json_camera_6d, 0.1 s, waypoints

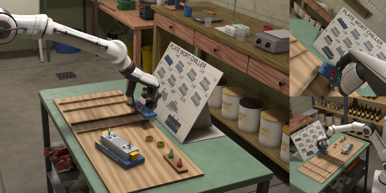R -14 42 1733, -3 92 39, 85 -18 49, 45, tips 21 33 176, 33 99 178, 9 99 178, -14 61 79, -31 60 72. Base. Camera 806, 3 -92 -40
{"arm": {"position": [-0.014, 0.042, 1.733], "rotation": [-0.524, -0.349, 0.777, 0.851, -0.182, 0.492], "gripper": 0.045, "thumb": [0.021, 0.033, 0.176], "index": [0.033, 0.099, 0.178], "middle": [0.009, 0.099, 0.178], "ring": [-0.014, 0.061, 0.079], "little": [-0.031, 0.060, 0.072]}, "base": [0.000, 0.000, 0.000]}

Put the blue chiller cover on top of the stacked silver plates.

{"arm": {"position": [-0.033, 0.045, 1.659], "rotation": [-0.511, -0.355, 0.783, 0.859, -0.171, 0.483], "gripper": 0.031, "thumb": [0.024, 0.066, 0.167], "index": [0.031, 0.082, 0.174], "middle": [0.008, 0.084, 0.173], "ring": [-0.014, 0.062, 0.079], "little": [-0.031, 0.059, 0.073]}, "base": [0.000, 0.000, 0.000]}
